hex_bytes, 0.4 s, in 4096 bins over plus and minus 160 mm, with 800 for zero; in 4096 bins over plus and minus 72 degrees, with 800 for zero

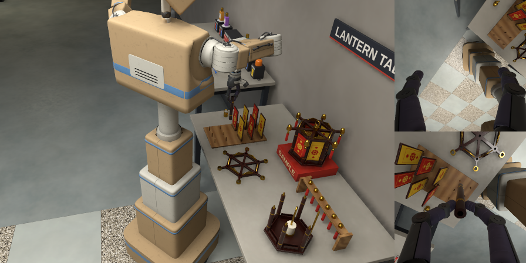R 211 918 1455, 1 100 1, -72 1 -69, 11, tips 0 -14 146, 0 14 146. L -137 660 1706, 0 100 0, 80 0 -60, 126, tips 0 75 146, 0 -74 147. Base. Camera 1231, 1 62 79, 100 -2 0

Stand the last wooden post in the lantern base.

C6892978880380380EFFF8008008008008008007FD8197FA800800800000800800800800800800800800800
